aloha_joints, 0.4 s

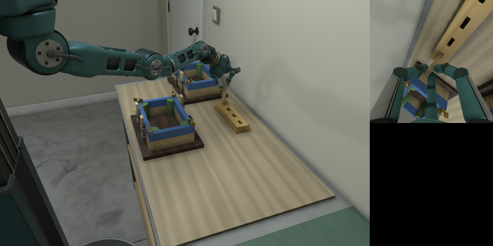R joints -29 61 31 -30 -38 -132, 728 318 147, 33 18 -93, -95 3 -32, 13, tips 0 -16 152, 13 8 152, -12 7 151. Torso joints 717. Base. Camera 202 -697 709, 26 79 -56, 95 -32 -2
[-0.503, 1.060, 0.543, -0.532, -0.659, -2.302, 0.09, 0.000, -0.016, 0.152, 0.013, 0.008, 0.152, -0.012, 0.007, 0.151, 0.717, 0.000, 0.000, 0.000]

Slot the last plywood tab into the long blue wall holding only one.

[-0.504, 1.057, 0.548, -0.532, -0.659, -2.302, 0.00, 0.000, -0.009, 0.149, 0.009, 0.002, 0.149, -0.010, 0.003, 0.150, 0.760, 0.000, 0.000, 0.000]
